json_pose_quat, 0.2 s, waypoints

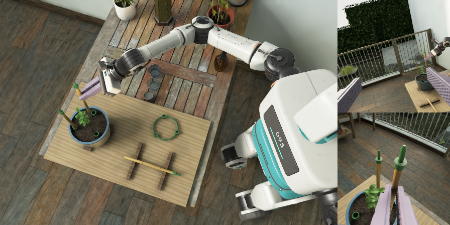R 723 -368 298, 81 2 -59, 3 -100 0, 10. L 304 315 567, 77 -63 -10, -64 -76 -11, 128. Base. Camera 519 158 1285, -8 -36 -93, -97 24 0
{"right": {"position": [0.723, -0.368, 0.298], "rotation": [0.006, -0.892, -0.015, -0.451], "gripper": 0.010}, "left": {"position": [0.304, 0.315, 0.567], "rotation": [0.189, 0.686, -0.287, 0.642], "gripper": 0.128}, "base": [0.000, 0.000, 0.000]}

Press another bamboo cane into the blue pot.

{"right": {"position": [0.719, -0.367, 0.294], "rotation": [0.008, -0.902, -0.014, -0.431], "gripper": 0.000}, "left": {"position": [0.304, 0.316, 0.567]}}
